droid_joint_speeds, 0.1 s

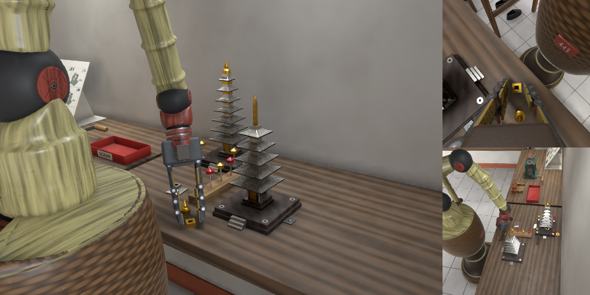R joints -12 6 63 95 -25 37 165, 356 -1 28, -25 -31 -92, -77 64 -1, 35. Torso joints 253. Base. Camera -257 -604 514, 73 59 -35, 61 -79 -5

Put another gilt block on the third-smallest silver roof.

[0.00, 0.00, 0.00, 0.00, 0.00, 0.00, 0.00, 1.00, 0.000, 0.000, 0.000, 0.00]
